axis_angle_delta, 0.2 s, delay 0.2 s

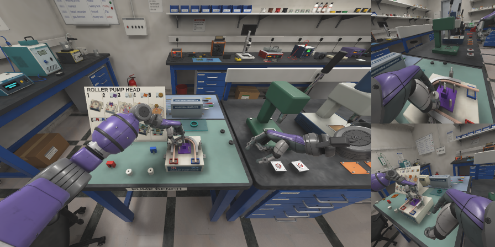R 387 -237 184, -19 68 -71, 96 27 0, 25, tips 15 19 125, 15 75 126, 7 44 74, -10 41 65. L 521 29 93, -33 -32 -89, -69 72 -1, 10, tips 16 -29 124, 15 -64 126, 6 -45 63, -10 -43 56. Base. Head 0 41. Camera 134 0 546, 75 0 -66, 0 -100 0

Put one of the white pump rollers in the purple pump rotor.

right position: 0.0 0.0 0.0; gripper: 2.5; thumb: 0.0 0.0 0.0; index: 0.0 0.0 0.0; middle: 0.0 -0.1 0.0; ring: 0.0 0.0 -0.1
left position: 0.0 0.0 0.0; gripper: 1.7; thumb: 0.0 0.5 0.0; index: 0.0 -0.4 0.0; middle: 0.0 0.0 0.0; ring: 0.0 0.0 0.0
base: 0.0 0.0 0.0
